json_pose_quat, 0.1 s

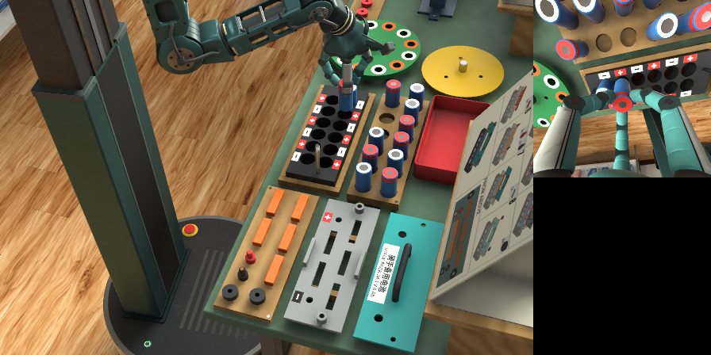R 392 142 121, 0 0 -100, -75 -66 0, 26, tips 0 -20 152, 19 11 152, -19 11 152. Base. Camera 563 -1014 1114, -21 64 -74, 97 22 -8
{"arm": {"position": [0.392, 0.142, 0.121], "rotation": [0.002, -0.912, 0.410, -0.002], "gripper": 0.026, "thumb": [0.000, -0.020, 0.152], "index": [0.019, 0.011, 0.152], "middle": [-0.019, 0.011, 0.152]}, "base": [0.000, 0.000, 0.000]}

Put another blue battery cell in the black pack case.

{"arm": {"position": [0.390, 0.142, 0.109], "rotation": [0.000, -0.912, 0.411, 0.000], "gripper": 0.011, "thumb": [0.000, -0.004, 0.145], "index": [-0.001, -0.001, 0.142], "middle": [0.002, -0.001, 0.141]}}
